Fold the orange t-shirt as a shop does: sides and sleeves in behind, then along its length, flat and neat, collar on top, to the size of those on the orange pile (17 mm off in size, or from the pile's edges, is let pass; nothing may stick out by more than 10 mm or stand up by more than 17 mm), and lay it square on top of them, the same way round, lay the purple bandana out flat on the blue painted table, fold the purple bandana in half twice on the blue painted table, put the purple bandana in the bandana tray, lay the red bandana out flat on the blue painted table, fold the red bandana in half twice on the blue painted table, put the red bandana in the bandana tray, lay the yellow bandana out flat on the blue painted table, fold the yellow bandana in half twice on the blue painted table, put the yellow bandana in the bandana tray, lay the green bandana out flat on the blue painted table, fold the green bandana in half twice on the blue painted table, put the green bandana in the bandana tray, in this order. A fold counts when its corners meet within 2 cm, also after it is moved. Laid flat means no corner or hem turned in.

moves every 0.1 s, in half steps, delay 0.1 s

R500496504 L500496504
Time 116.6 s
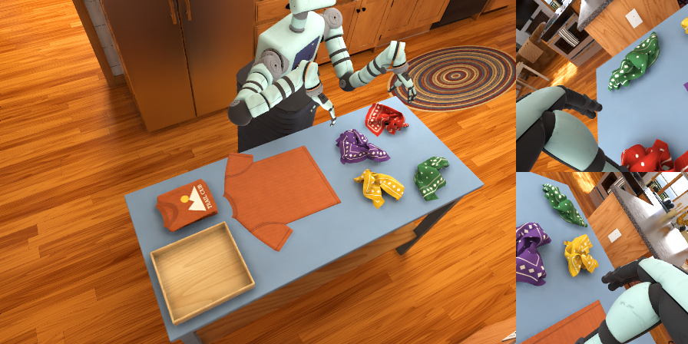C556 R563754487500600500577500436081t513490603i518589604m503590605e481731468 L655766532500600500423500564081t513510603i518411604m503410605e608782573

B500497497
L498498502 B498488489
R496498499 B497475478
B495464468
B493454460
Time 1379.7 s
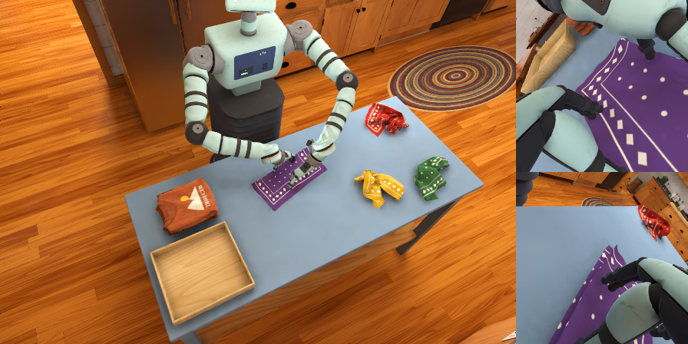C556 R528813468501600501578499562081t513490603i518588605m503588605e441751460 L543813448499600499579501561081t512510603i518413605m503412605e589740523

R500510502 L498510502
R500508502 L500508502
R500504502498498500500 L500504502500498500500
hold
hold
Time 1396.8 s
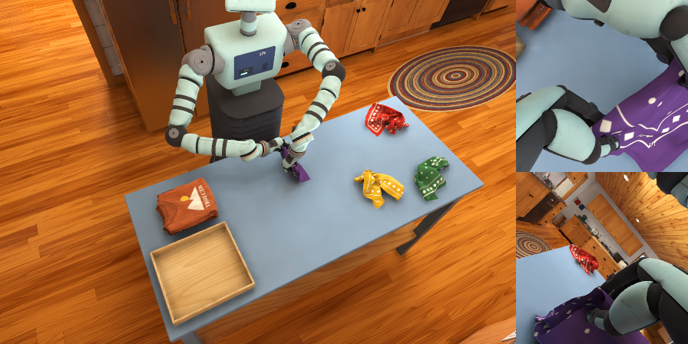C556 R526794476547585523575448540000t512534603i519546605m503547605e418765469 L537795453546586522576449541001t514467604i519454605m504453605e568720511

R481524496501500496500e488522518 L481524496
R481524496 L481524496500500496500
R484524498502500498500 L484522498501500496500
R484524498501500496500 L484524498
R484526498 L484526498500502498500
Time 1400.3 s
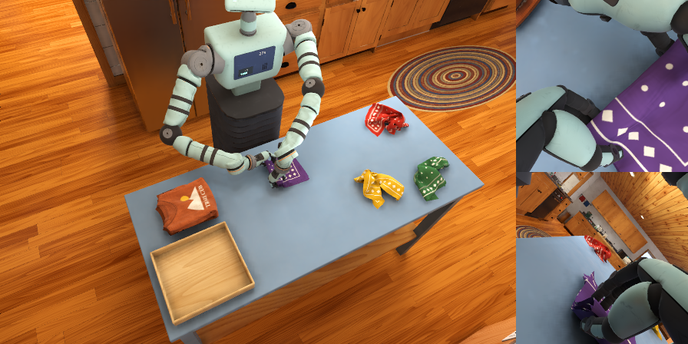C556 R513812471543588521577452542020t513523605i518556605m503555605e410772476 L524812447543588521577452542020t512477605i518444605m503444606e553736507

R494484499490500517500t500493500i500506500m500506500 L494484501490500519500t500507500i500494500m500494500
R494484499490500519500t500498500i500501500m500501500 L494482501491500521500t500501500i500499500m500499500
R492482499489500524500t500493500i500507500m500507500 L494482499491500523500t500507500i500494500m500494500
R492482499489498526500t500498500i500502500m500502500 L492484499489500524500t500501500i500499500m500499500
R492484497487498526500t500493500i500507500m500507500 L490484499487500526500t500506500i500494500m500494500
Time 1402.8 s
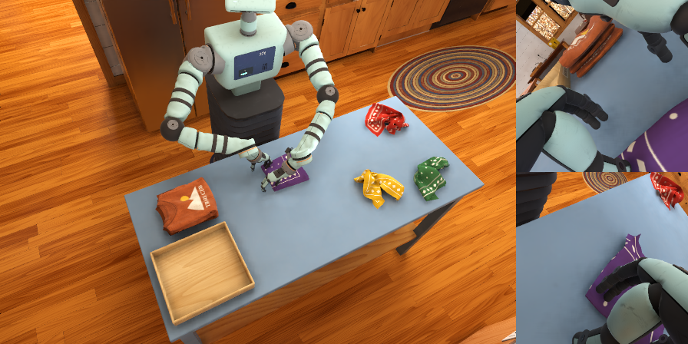C556 R502814466487599493587515546050t512508605i518570605m503570605e418747461 L513814442486599494587515547050t512492605i518429606m503429606e570752516

hold
R500498502
Lt501500500
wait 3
L502496504
hold
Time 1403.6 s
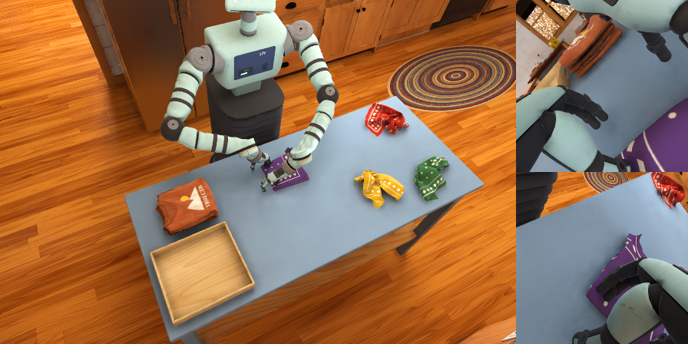C556 R501814466486599493587515546050t512508605i518571605m503570605e419747461 L513814442486599494587515547050t513492605i518429606m503429606e570752516

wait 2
L500498502
R500500502 L500500502
hold
L500500504
R500502502
hold
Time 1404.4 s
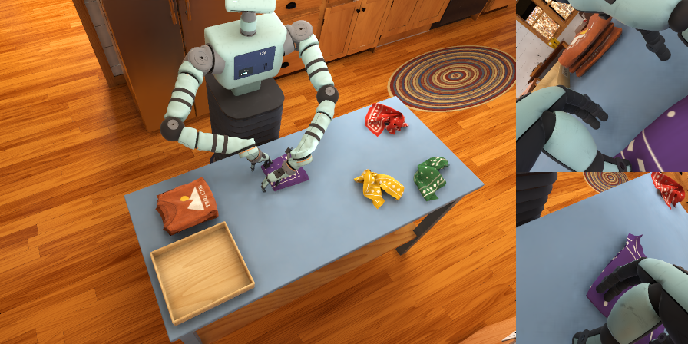C556 R501814466486599493587515546050t512508605i518571605m503570605e419747461 L513815442486599494587515547050t513492605i518429606m503429606e570752516

hold
Ri500501500 Lt500501500
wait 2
R500496502500500500500 L502494502500500498500
R500490504502500498500 L502488504
R502482504501500496500 L503480506501500496500
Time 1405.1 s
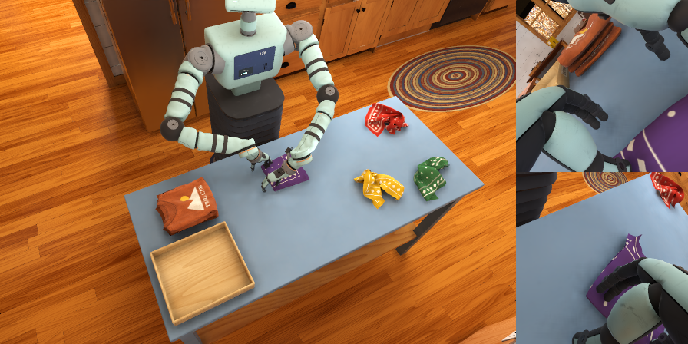C556 R502814466487599494587515546050t512508605i518571605m503570605e419747461 L514814442487599494587514547050t513492605i518429606m503429606e570752516

R505474505501500496500 L505474505501500494500
R507468505503500494500 L507468505503500494500
R507466505505500491500 L507464507503500492500
R507466505505500491500i500499500 L505464507503500492500
R507466505505500491500 L507464505503500492500
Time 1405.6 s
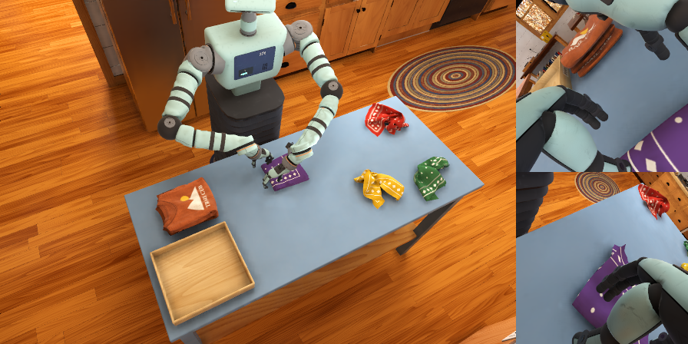C556 R503807467493600497588507547050t512508605i518571605m503570605e416745461 L515807443493600496588508547050t513492605i518429606m503429606e573745515

R507468505503500492500 L507468505503502492500
R507472505503500494500 L505472505503502494500
R505478505 L503478506503500496500
R502486504502500498500 L503484506
R500492504 L502490504
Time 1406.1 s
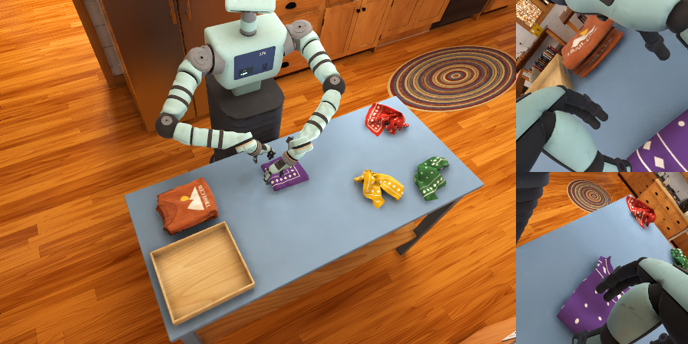C556 R505800467499600500588501547050t512508605i518570605m503570605e415743461 L516800443499600499588501547050t513492605i518429606m503429606e574737513

hold
hold
L500498504500500498500
hold
L500496504500500500500
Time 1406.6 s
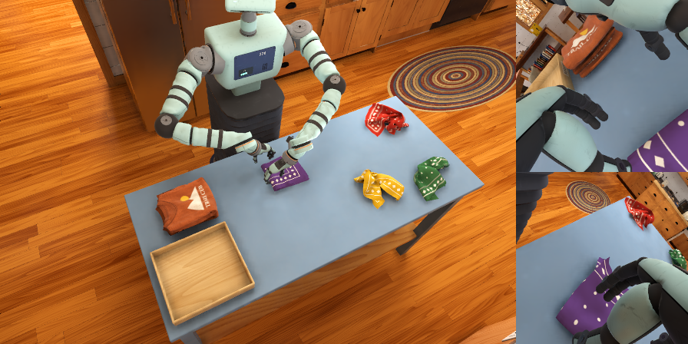C556 R505800467499600500588500547050t512508605i518570605m503570605e414743461 L517800443500600499588500547050t513492605i518429606m503429606e574737513

Rt500503500i500497500m500497500 Lt500497500i500502500m500503500
R502500504500500498500t500505500i500495500m500495500 L502500504t500495500i500504500m500505500
R504506503501500496500i500495500 L505506505502502498500i500504500m500505500
R507512505503502494500t500505500i500495500m500495500 L505512507503502494500t500495500i500504500m500506500
R507516507503504492500t500504500i500496500 L505516509503502494500t500496500i500505500
R505520509503504490500t501500500i500499500m500499500 L505518509503504494500t500500499i500501500m500501500e487502496
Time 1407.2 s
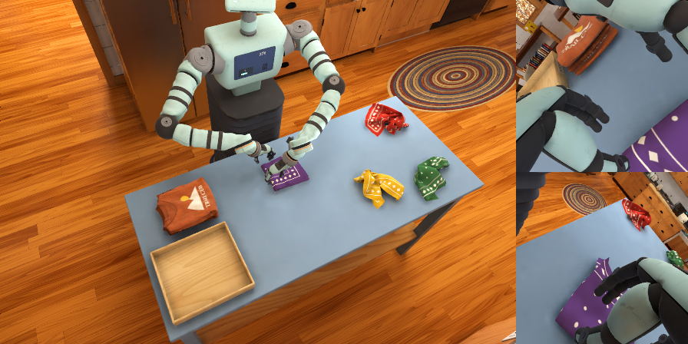C556 R506802468503600502589496546039t513513605i518565605m503564605e414745462 L518802444503600501589497546040t513487605i518434606m503435606e573737513

R507522509503502490500t500506499i500496499m500498499 L505520509505504491500t500494499i500505499m500503499
R507520507503502494500t500502500i500499500m500499500 L503518508t500499500i500502500m500501500
R505518505503502496500t500505500i500497500m500498500 L503516506501502496500t500496500i500504499m500502499
R502516504t500499500i500501500m500500501 L503516506t500500501i500500501m500499500
R500514502t500499500i500501500 L500514504i500499500
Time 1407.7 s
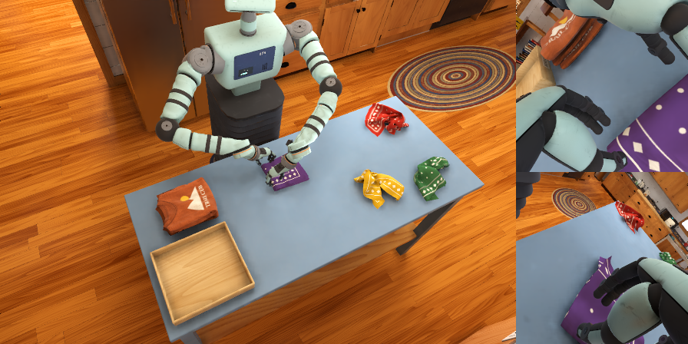C556 R507808469510599505589489544032t513517604i518561605m503562605e413752464 L519808445508600504590491543032t513483604i518438605m503438605e570738512

R500514504 L500514504t500501500i500499500
R500514504 L502514504
R500514502 L502514502
R500512502 L500512502
R500510502 L499510504
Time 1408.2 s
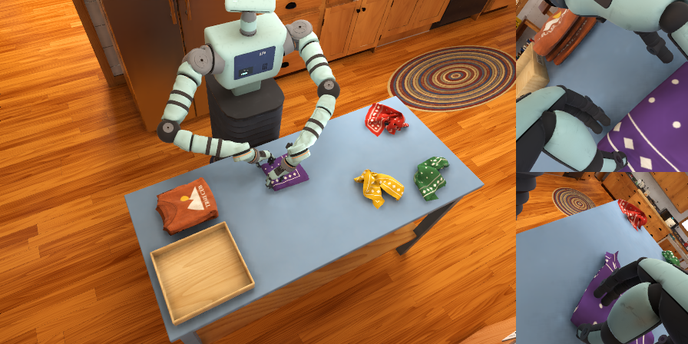C556 R507813469510599505589489544034t513516604i518562605m503563606e413755465 L519813445509600504590490543034t513484604i518438605m503437605e569742512

R500508502 L500508504
R502506504 L500504504
R502502504 L500500504
hold
hold
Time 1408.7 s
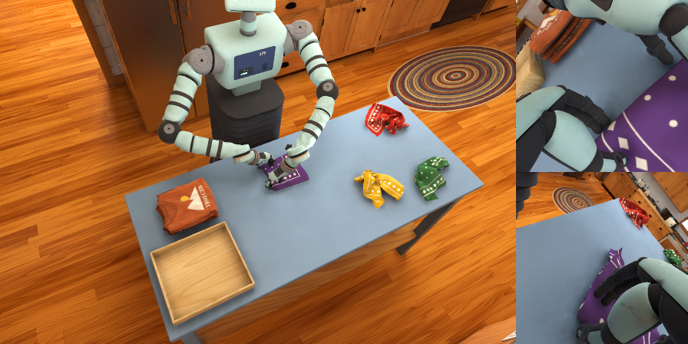C556 R507815469510599505589489544034t513516604i518562605m503563606e414757466 L519815446509600504590491543034t513484604i518438605m503437605e568744513

L500498502
R500498502
hold
R500498504
hold
L502498504
R502500502
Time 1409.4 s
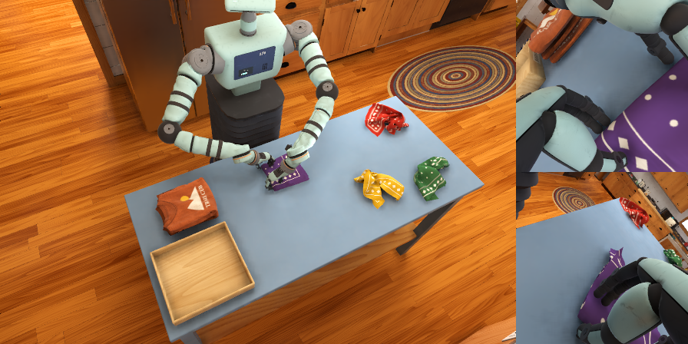C556 R507816469510599505589489544034t513516604i518562605m503563606e414757466 L519816445509600504590491543034t513484604i518438605m503437605e568744513

hold
R500500502
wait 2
Rt500505500i500496500m500494499 Lt500495500i500504500m500505500
L500498504
Ri500496500m500494499 Li500504500
Rt500504500i500496500m500495500 Lt500496500i500504500m500505500
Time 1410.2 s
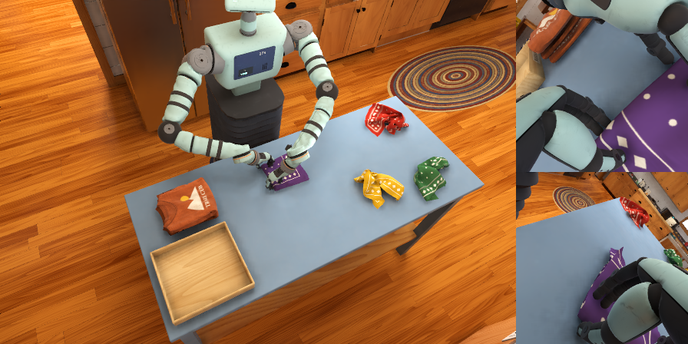C556 R507816469510599505589489544028t513518604i518559605m503558605e414757466 L519816446509600504590491543027t513480604i518441605m503441605e568744513

Rt500504500i500496500m500496500 Lt500496500i500504500m500505500
Rt500504500i500496500m500496500 L500498502i500504500m500505500
Rt500505500i500496500m500495500 Lt500496500i500504500m500505500
Rt500505500i500496500m500495500 L500498504t500496500i500504500m500505500
Rt500505500i500496500m500495500 Lt500496500i500504500m500505500
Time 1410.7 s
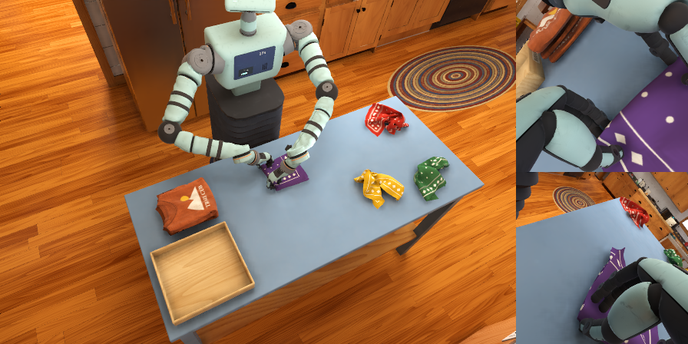C556 R507816469510599505589489544018t513522605i518554605m503552605e414757466 L519816445509600504590491543017t513476604i518446605m503447605e568745513

Rt500505500i500496500m500495500 L502498504t500496500i500505500m500505500
Rt500505500i500496500m500495500 Lt500495500i500505500m500506500
Rt500506500i500495500m500495500 Lt500495500i500505500m500506500
Rt500507500i500495500m500494500 Lt500494500i500505500m500506500
Rt500508499i500495500m500494499 L500500502t500493499i500506500m500507499
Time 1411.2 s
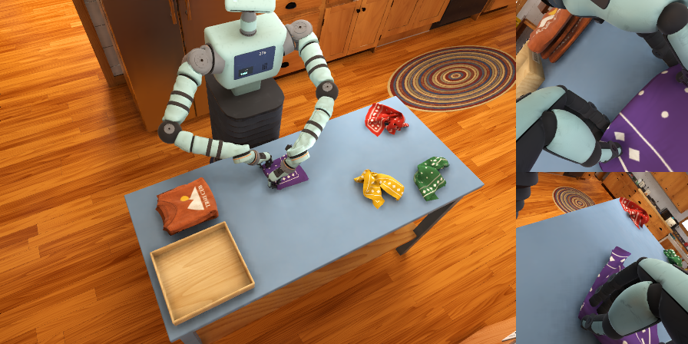C556 R507816469510599505589489544009t513526605i518549606m503547606e414757466 L519816446509600504590490543007t513473605i518452606m503454606e568745513

R500502502t500504499i500494500m501493499 Lt500492499i500506499m500507499
R500502502i500493499m501498499 L500498502t500497499i500506499
Ri500492498 Li500506498
Rt500508498i500496498m500497498 Lt500492498i499504499
R498500502t501512497i499495498m500495498 Lt501487497i499506498m501504498
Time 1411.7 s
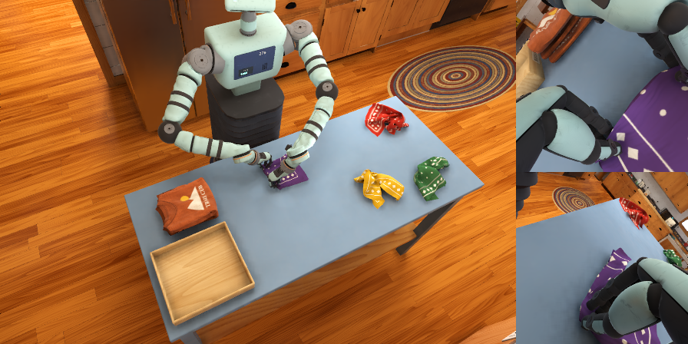C556 R507816469510599505589488544005t512526606i518543606m504544606e414757466 L519816446509600504590490543001t513472605i518458605m503460606e568745513

Rt501516495i499493497m500494497 Lt501483495i499508497m501505497
Rt502516495i499492497m500493497
Lt501484495m501506497
hold
Lt501483495m501507497
Rm501496498 Li498509497
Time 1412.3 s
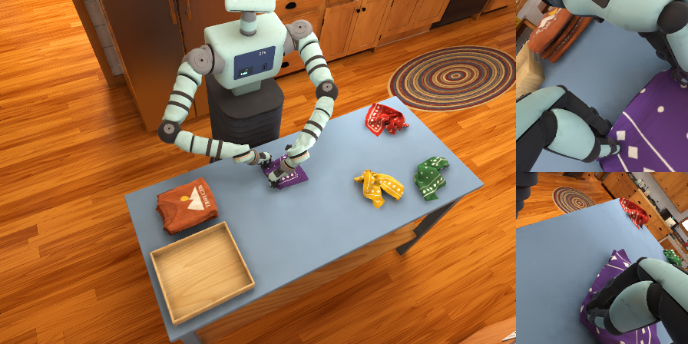C556 R507815469510599505589488544000t512534604i518540605m503541605e414757466 L519816446509600504590490543000t513470606i519458606m503459607e568745513

hold
Li498510496
Rt502509497 L502498502
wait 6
R500500502
hold
hold
hold
hold
hold
R500496504t502507497i499496498m500498498 Lt502477491i498513494m501508495
R500492504t501501499i500502500m500503500 Lt502475490i498514494m501509495
R500486502t501494500i500508500m500509500 Lm502509495
R500480502t501492501i500512501m500508500 Li499514494
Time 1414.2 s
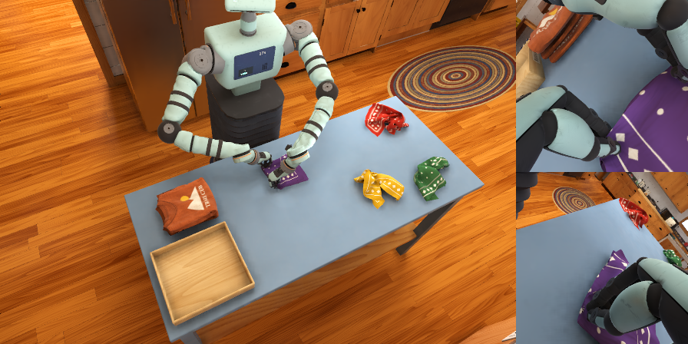C556 R507815469510599505589489544000t512534603i517542605m503542604e414756466 L519816446509600504590490543000t512470606i517458605m502460606e568744513

R500480504i500509501m500508501 Lt503475490
R500480502t500497501i500505501m500504501
R498482498501500496500t500493501i500506500m500508501
R494486497503500494500t500489500i500511499m500512500
R487488494505500489500t500486500i500513500m500512500 L500496504502500498500
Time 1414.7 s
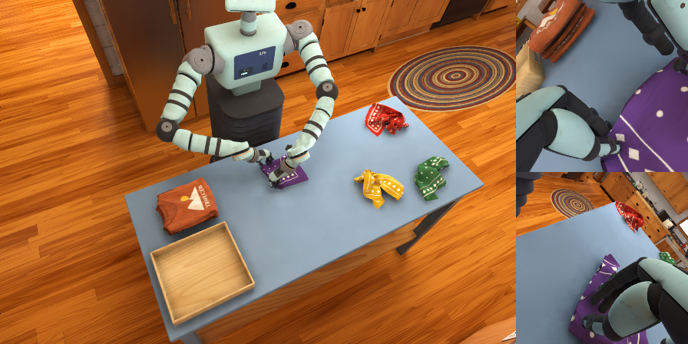C556 R507810469512599506589486544015t512525605i518554606m503554605e412754465 L519816445509600504590491543000t513470606i519459605m502460606e568744513

R481488490506500483500i500510500m500510500
R478488489510500481500 L500492504503500494500
R478490489510500481500 L500490504505500489500
R483494490510502481500 L500488504506500487500t502475490
R487496494508500483500 L500484504506500487500
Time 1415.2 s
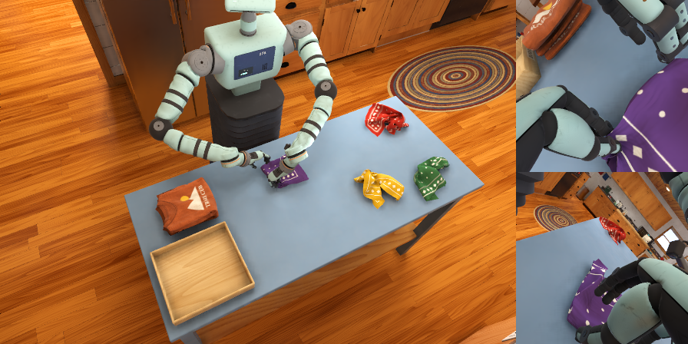C556 R502808466528595513585469542039t512513604i518565605m503565606e404758470 L519815446515599507589483543000t513470606i519459605m502463605e566742511

R492498497508500485500 L500484504506500485500
R496500499508500485500 L502484504508500485500
R498504498506500485500 L502482504508500483500t502475490
R498506500506500485500 L500484504508500483500
R496506500506500487500 L500486504508500485500
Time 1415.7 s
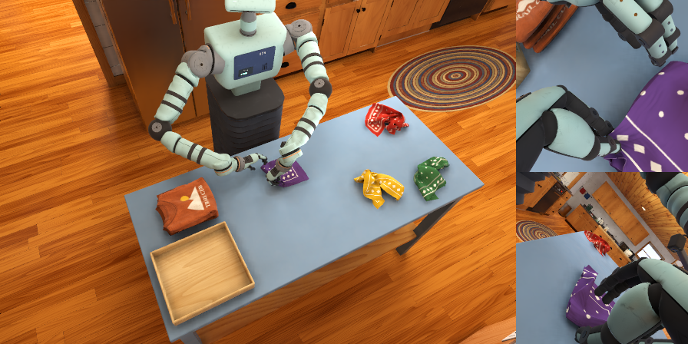C556 R500808464542588520579453539040t512513604i518565605m503566606e401765475 L520811446529595514585467541000t513469606i519459605m503463605e560738509

R498506500506500487500 L500484504506500485500
R500506502506500487500 L502486504506500487500
R498504502505500489500 L502488504505500489500
R498502500503500494500e506522513 L500490504503500492500
R500500502501500496500e505520511 L500494504503500494500
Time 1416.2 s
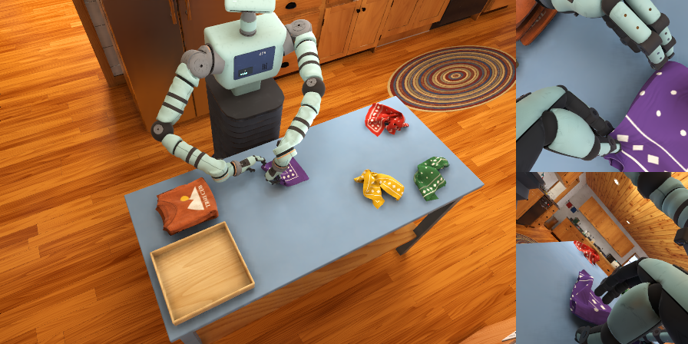C556 R500810464552582525573442536040t512513604i518565605m503566606e401771480 L520808446540589520580455539000t513469606i519459605m503463605e552736507

L500496504
R500498502
hold
hold
R502500504t501501500i500499500m500499500
R504500503502500498500t501506500i500497500m500498500
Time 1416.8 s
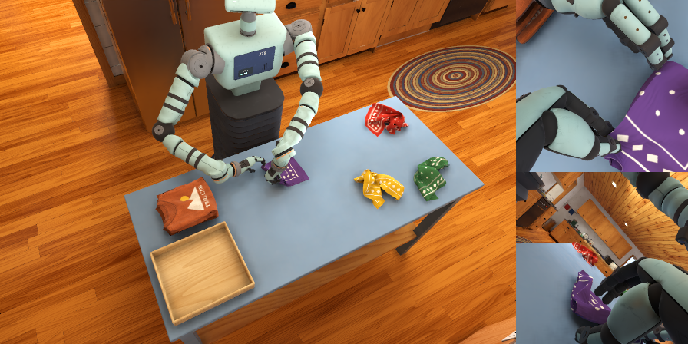C556 R500810464553581526573441536040t512513604i518565605m503566606e402774481 L520808446542588521579453538000t513469606i519459605m503463605e550736507

R509502505501500496500t500502500i500498500
R513504504501502496500t500504500i500497500
R513504504503502494500t500499500i501500500
R513504506i500501500e517522510
R515502508501500496500i500501500e520522512
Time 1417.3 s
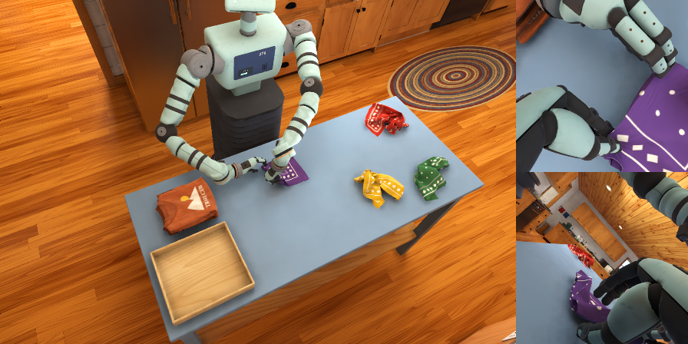C556 R502812464557578527570437533034t513516604i518563605m503564605e404777482 L520808446542588521579453538000t513469606i519459605m503463605e550736507

R513500508e517518510
R513500506e513512504
R513500508e512506499
R513498508 L502496504
R515496510t500499500
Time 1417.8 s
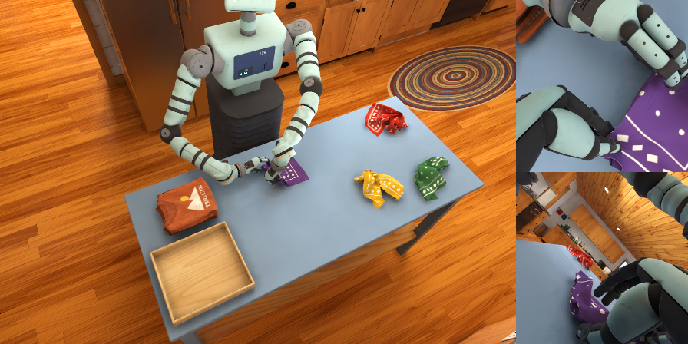C556 R506813466558577528569436533035t513516604i518564605m503564605e407781484 L520808446542588521579453538000t513469606i519459605m503463605e550736507

R515498510
R515498510
R515498510
R515498510
R513498508
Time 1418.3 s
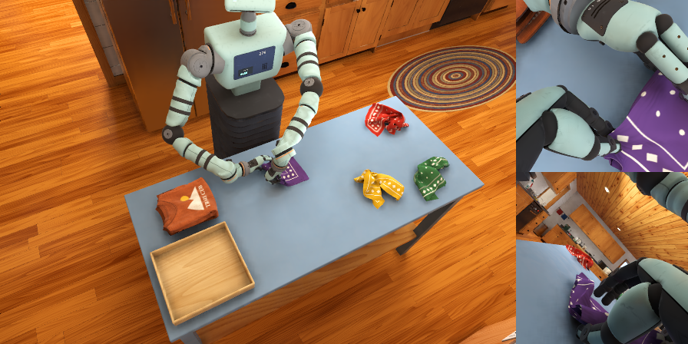C556 R510813468558577528569436533035t513516604i518564605m503564605e410781484 L520808446542588521579453538000t513469606i519459605m503463605e550735507

R513498508
R513498508t500498501
R511498507
R507498505
R505498505
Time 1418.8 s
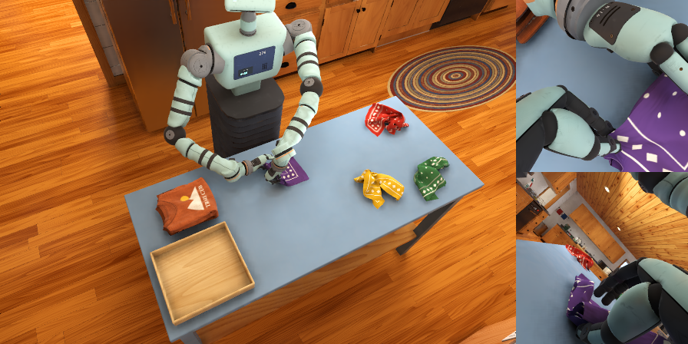C556 R513813469558577528569436533035t513516605i518564605m503564605e412782484 L520808446542588521579453538000t513469606i519459605m503463605e550735507

Rt499497500
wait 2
Rt500505500i500494500m500495500
hold
Rt500505500m500494500
Rt500505500i500494500m500494500
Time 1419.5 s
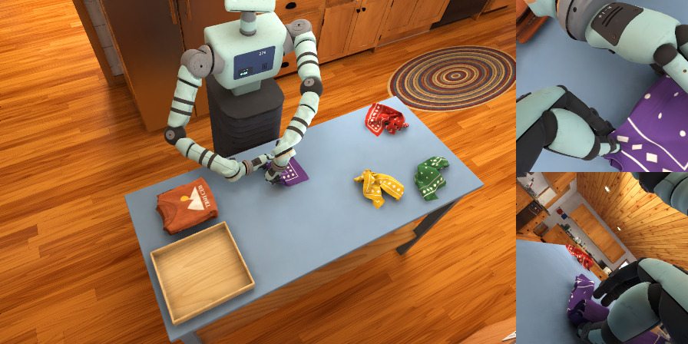C556 R513813470558577528569436533029t513518605i518560606m503560606e412782484 L520808446542588521579453538000t513469606i519459605m503463605e550736507

Rt500505500i500494500m500494500
Rt500505500i500494500m500494500
Rt500505500i500494500m500494500
Rt500505500i500494500m500494500
Rt500506500i500494500m500494500
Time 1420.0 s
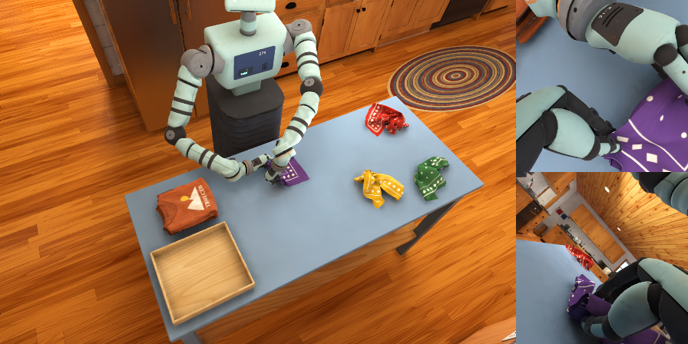C556 R513813470558577528569436533014t513525605i518552606m503552606e412782484 L520808446542588521579453538000t513469606i519459605m503463605e550735507

Rt500506500i500494500m500494500
Rt500506500i500493500m500494500
Rt500506500i500493499m500494500
Rt500507499i500492497m500494499
Rt501507498i499492498m501497499
